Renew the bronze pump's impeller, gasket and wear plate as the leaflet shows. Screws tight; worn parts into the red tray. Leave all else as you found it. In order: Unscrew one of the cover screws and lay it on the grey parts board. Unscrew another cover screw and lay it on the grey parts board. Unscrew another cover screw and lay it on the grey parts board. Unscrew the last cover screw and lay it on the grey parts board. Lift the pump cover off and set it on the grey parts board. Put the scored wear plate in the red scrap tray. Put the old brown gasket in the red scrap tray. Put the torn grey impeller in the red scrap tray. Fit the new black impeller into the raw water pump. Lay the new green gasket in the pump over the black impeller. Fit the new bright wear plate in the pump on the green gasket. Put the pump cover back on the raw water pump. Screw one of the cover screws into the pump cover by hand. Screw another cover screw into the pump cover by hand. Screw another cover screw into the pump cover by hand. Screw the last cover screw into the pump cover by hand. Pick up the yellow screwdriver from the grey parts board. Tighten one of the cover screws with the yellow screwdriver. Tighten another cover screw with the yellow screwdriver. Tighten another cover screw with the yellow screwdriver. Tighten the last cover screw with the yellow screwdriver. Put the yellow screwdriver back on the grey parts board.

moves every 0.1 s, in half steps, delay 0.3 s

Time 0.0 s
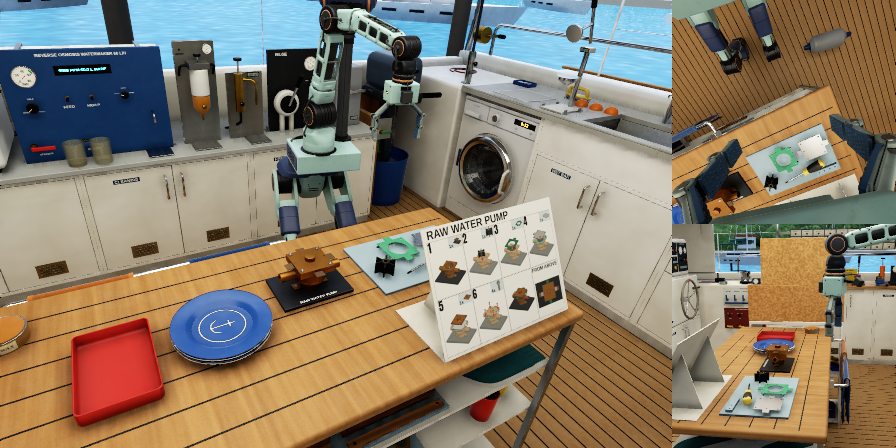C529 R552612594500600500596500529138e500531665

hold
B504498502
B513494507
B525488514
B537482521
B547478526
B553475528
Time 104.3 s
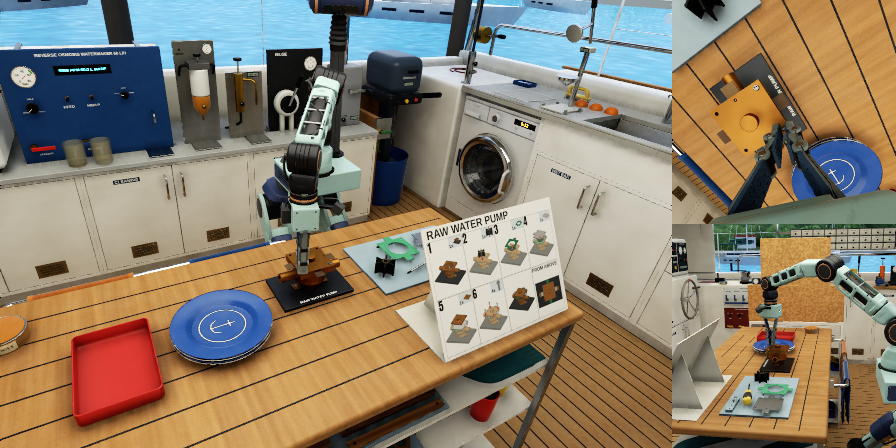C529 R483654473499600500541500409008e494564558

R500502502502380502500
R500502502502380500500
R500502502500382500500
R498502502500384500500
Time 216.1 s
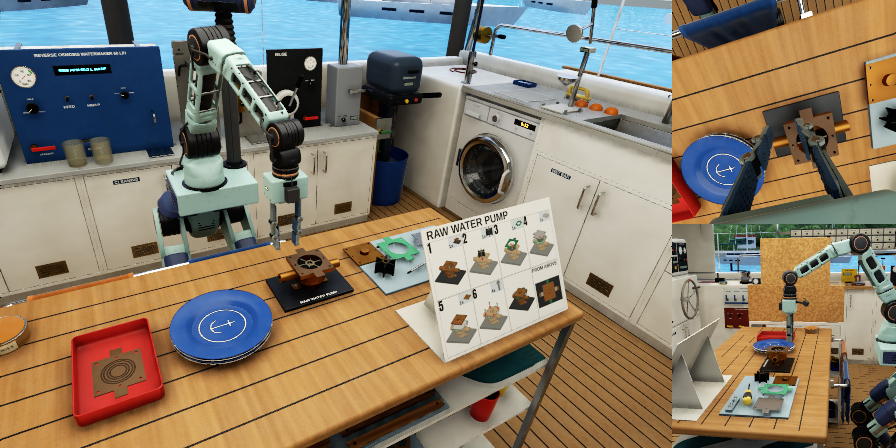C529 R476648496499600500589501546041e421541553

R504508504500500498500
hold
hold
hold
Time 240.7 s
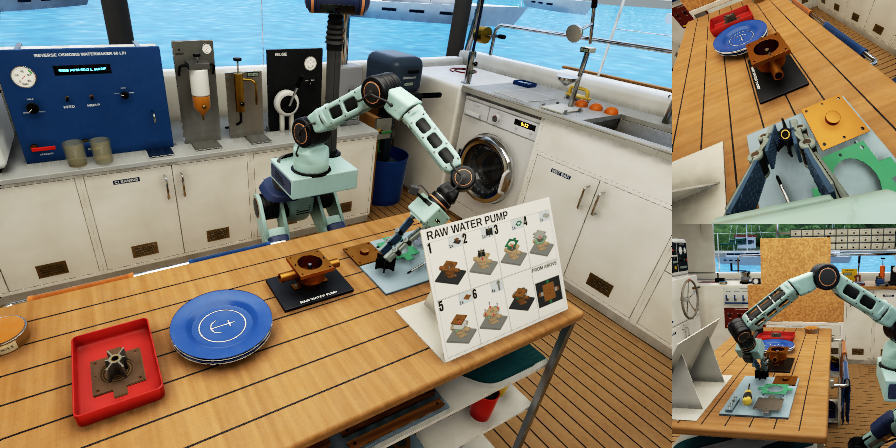C529 R542663505433571477467500595023e535569574

R496426498
R478412493500498500500
R455414485500496500500
R426444473500494500500
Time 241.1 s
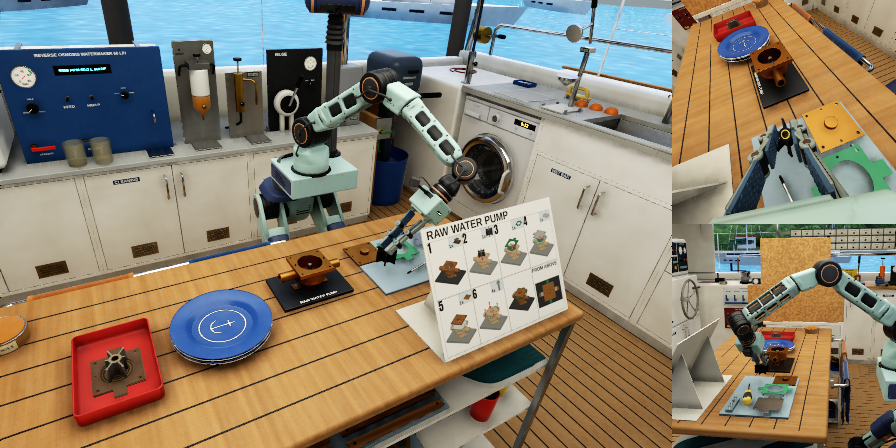C529 R542652505433571477467500594023e532564577

R401476464500494500500e440460502
R389494459500492502500
R391498459500490502500
R393498461500492500500
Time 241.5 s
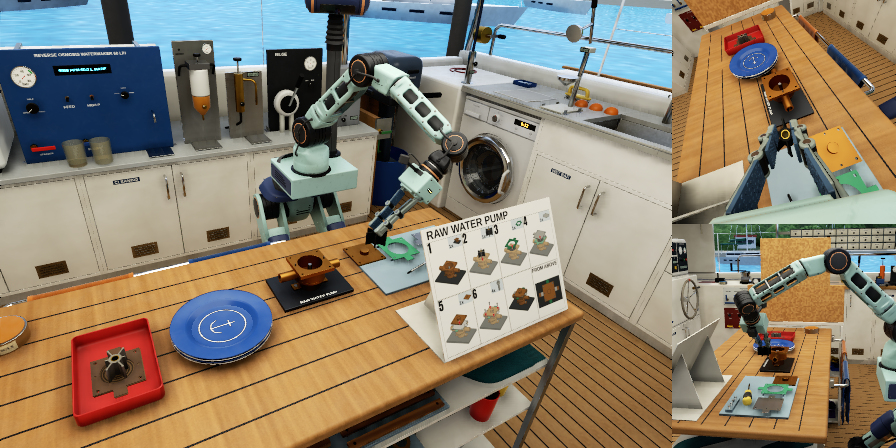C529 R527640500434571474463500593023e521554579

R391500461500492500500
R395508463498492500500
R410520468500492500500
R438532478
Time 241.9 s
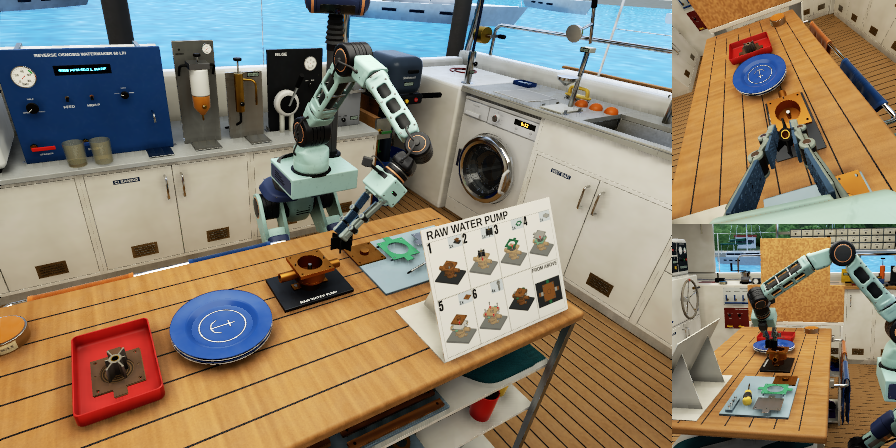C529 R503640491436571470457500590023e510548580

R471538490
R494526498498498500500
hold
hold
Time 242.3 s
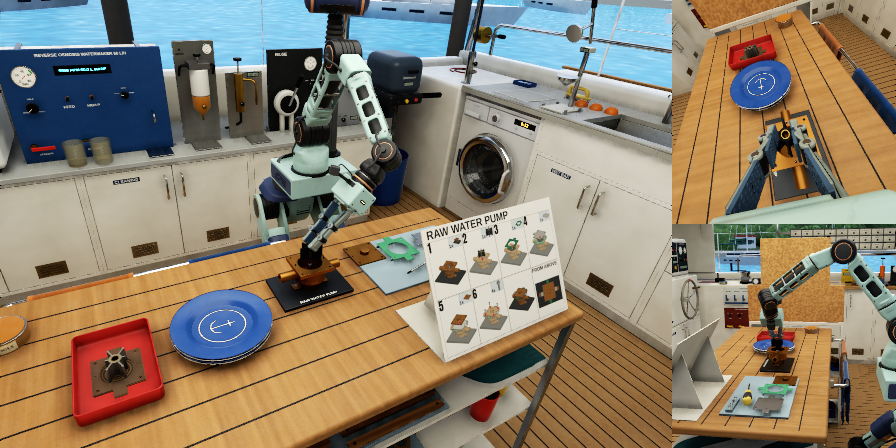C529 R489646486437571468454500589023e506548577

hold
R502500502
R500502504
R500508504
R500512502
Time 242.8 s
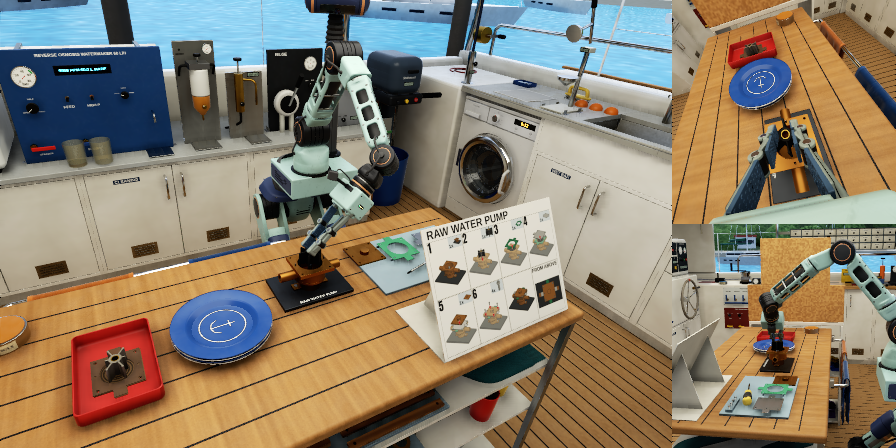C529 R489647487437571467454500589023e506548577

R500514500
R500514500
hold
hold
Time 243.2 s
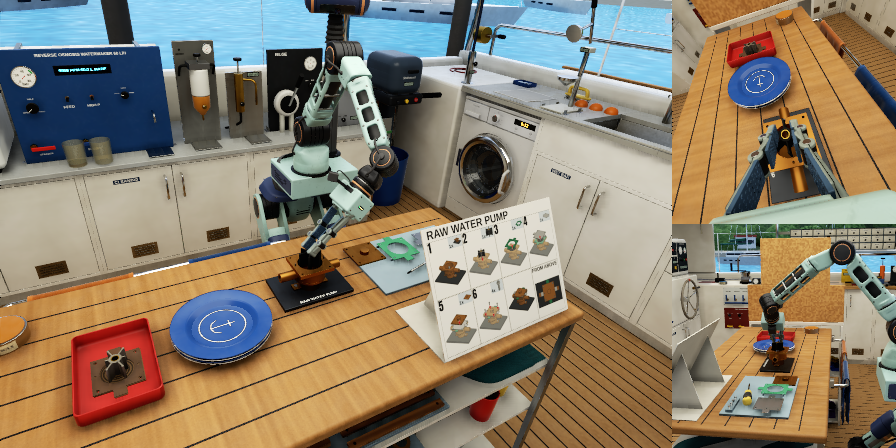C529 R489649487437571467454500589023e506549577

hold
R500512500
R500524500
R500530500
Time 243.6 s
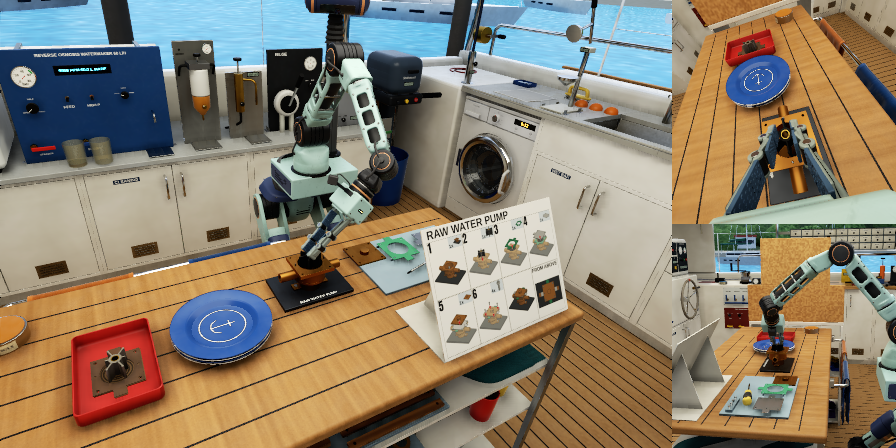C529 R489651487437571467454500589023e507549576

R502528500
R502524500
R502516498
R500508498
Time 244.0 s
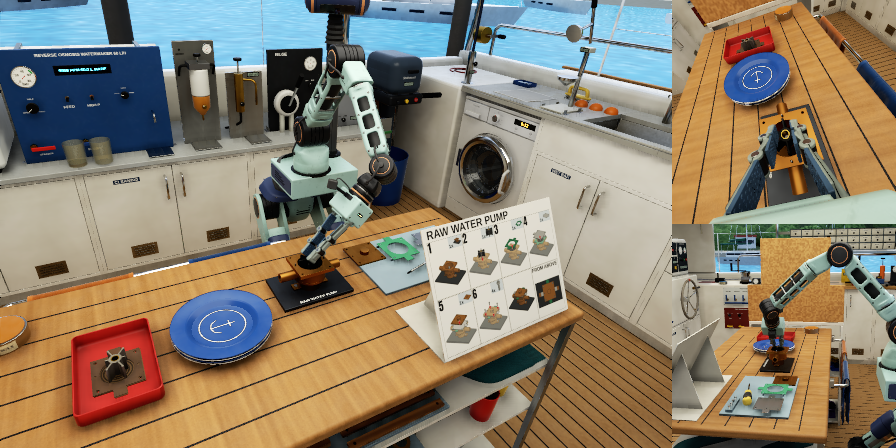C529 R489655487437571467454500589023e508551574

hold
hold
R502504500500500500508
hold
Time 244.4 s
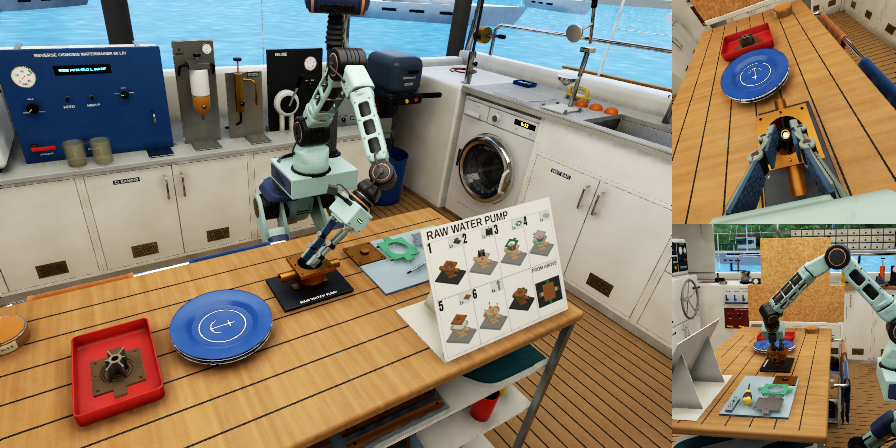C529 R489657487437570467454500589023e509552573

R500504500
hold
R500496500
R500486500
R506472502502504498500
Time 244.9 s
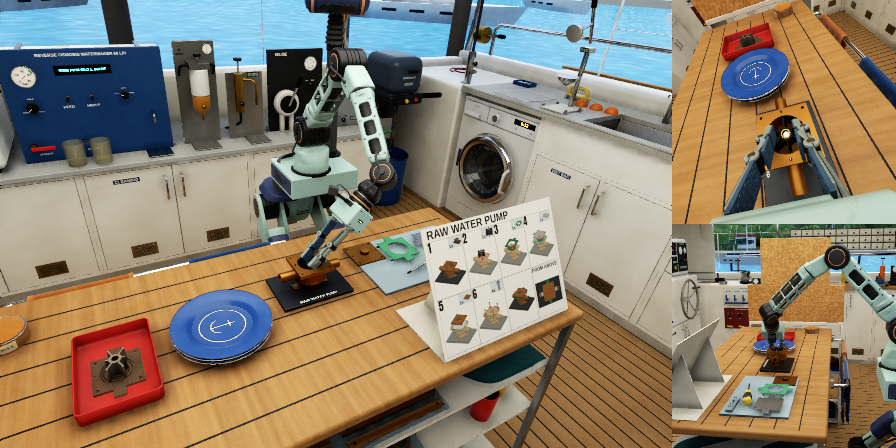C529 R489658487437570467454500589031e509552573

R516462505502510494500
R541466515503526488509
R574482527507544480500
R601498536508558471500
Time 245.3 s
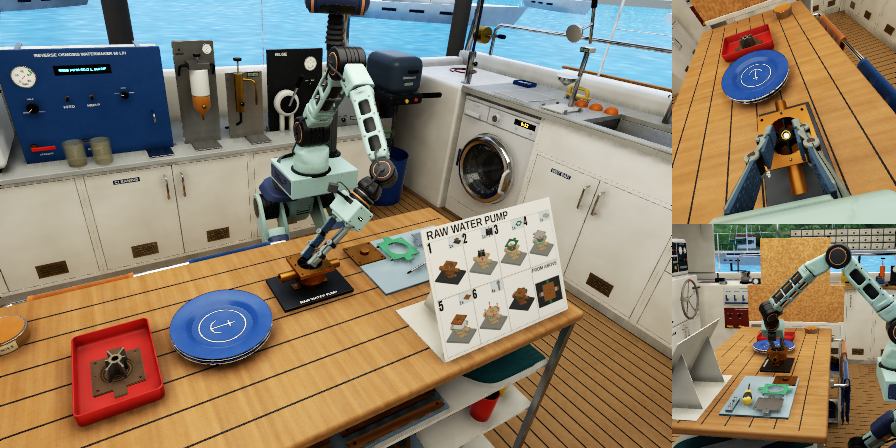C529 R490654488437571469456500590031e508551575

R609502541506566468500
R613502545504568466500
R613502547500570464500
R615502549494572464500
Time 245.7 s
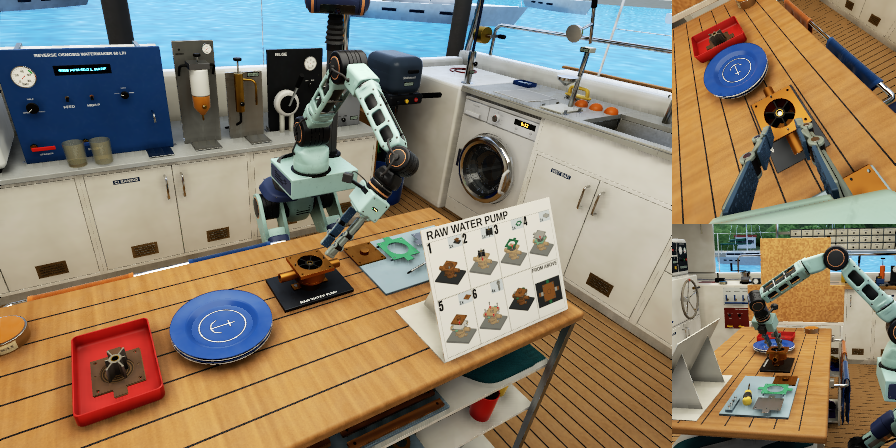C529 R507650494444582492489502599040e511557570

R612502551488572467500
R612502551484570467500
R608500553480570469500
R604512551478568473500
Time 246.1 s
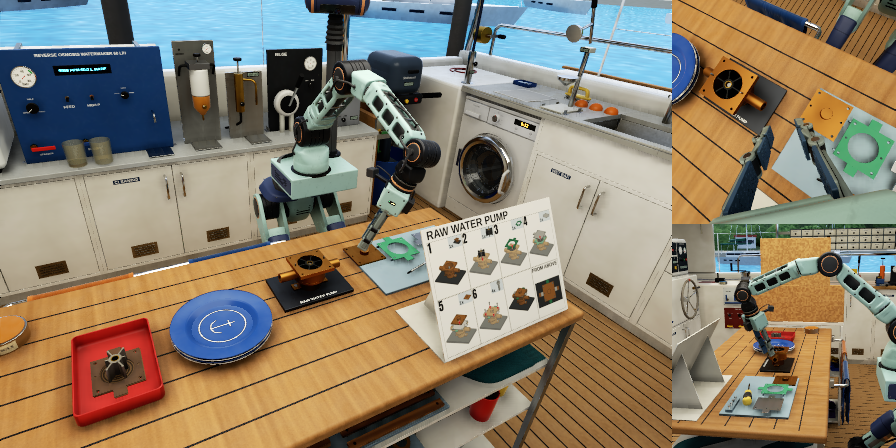C529 R531651504469594513540501592040e513558569

R589532548479560479500
R566552536483544485500
R539562521489526491500
R516564507496512496500
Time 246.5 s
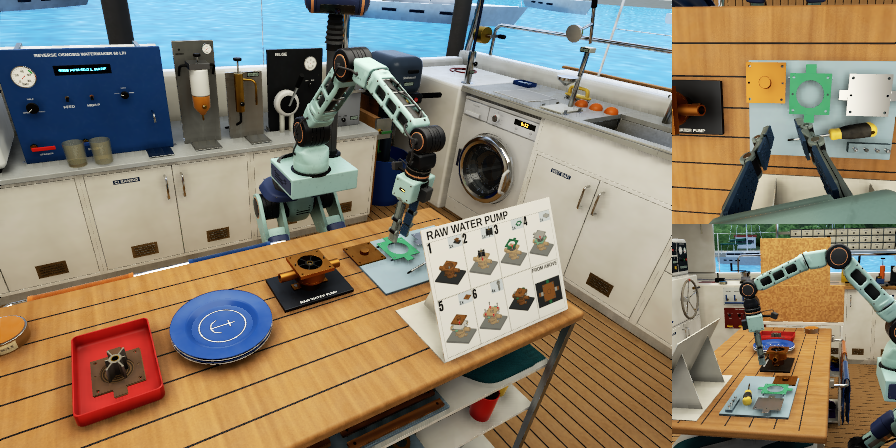C529 R554653515494600506579501561040e514550580

R504556504
R500538502
R500518500
hold
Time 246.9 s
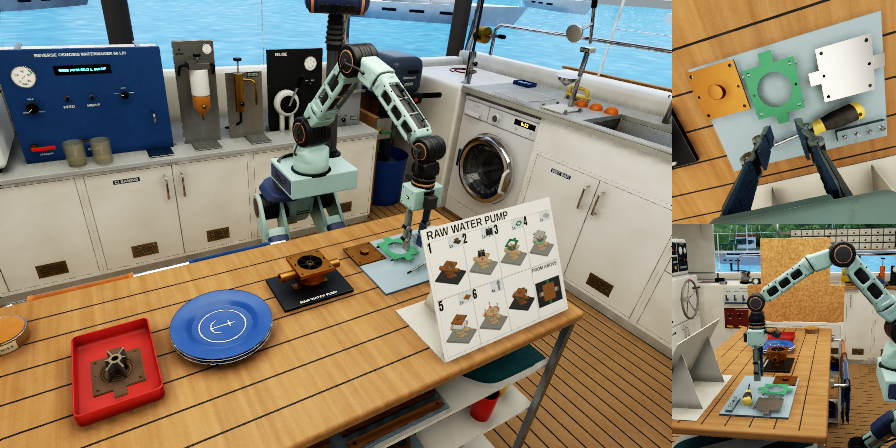C529 R561666519499600500589501546040e518552580

hold
hold
R498508500
R496518502
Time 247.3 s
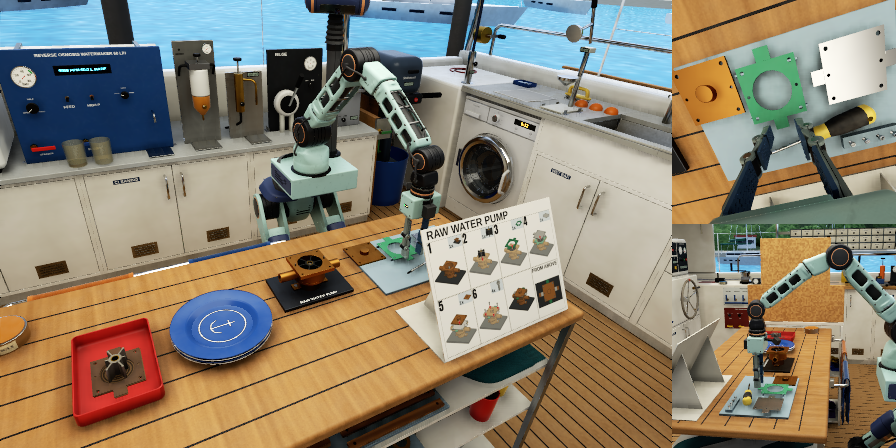C529 R561669519500600500589500546040e518552579

R496522502
R498518500
hold
R498502500
R498500500500500498460
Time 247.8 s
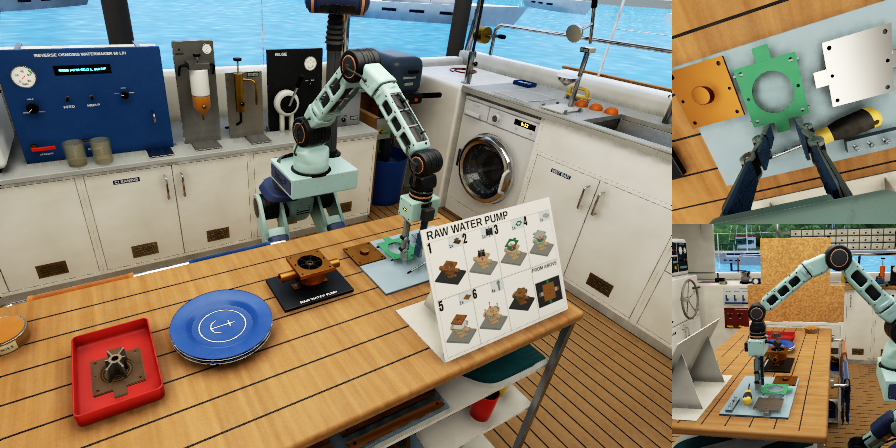C529 R561673519500600500589500546040e519554578

R500500500
R500500500500500500500
hold
hold
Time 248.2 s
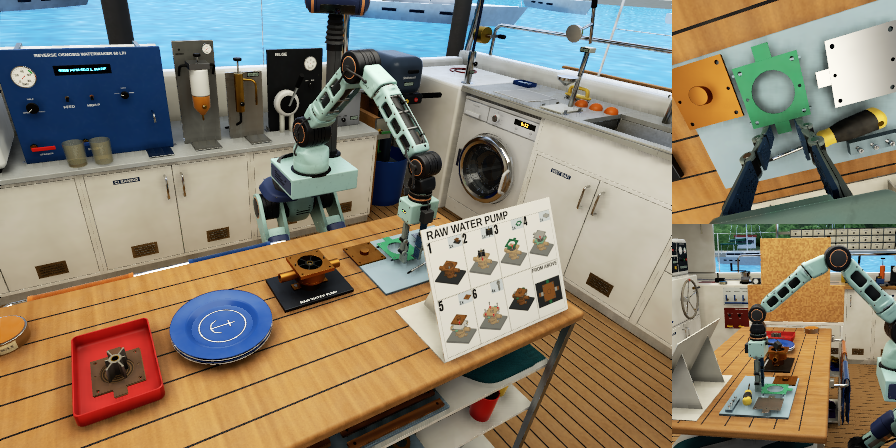C529 R560673519500600500589500546037e518553578

hold
hold
hold
R500488500
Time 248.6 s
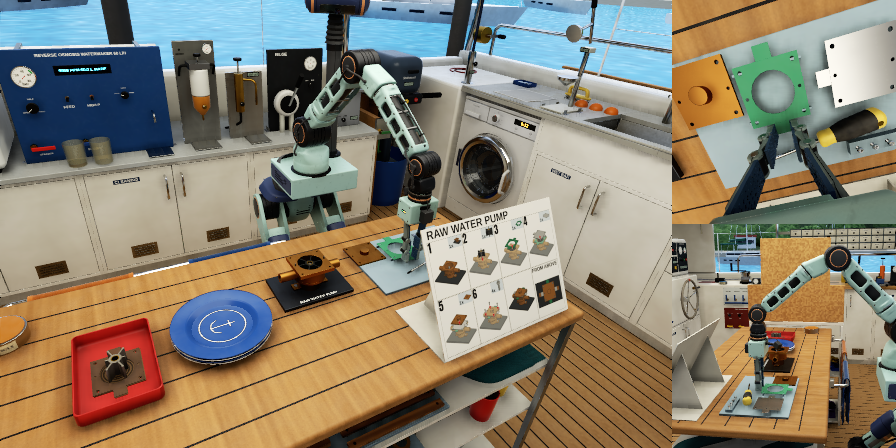C529 R561673519500600500589500546023e518553578

R500472500
R500446500
R498426500
R488406493
R473406480
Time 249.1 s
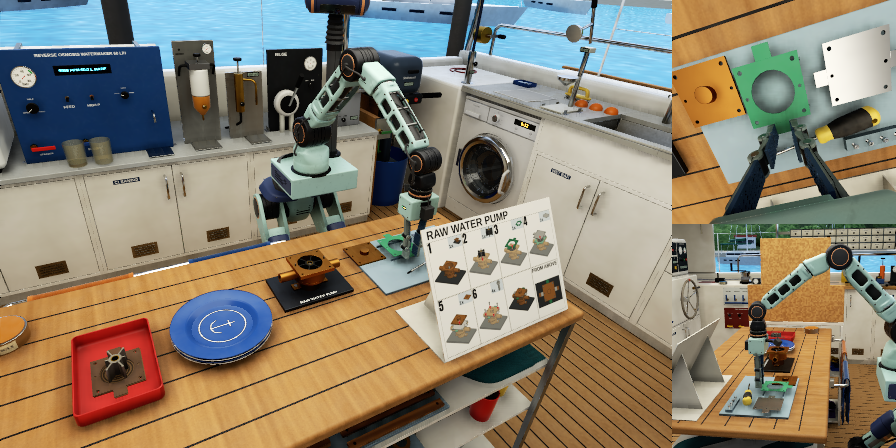C529 R561667519500600500589500546023e517551580

R443430460
R418464443
R405488432
R403498430
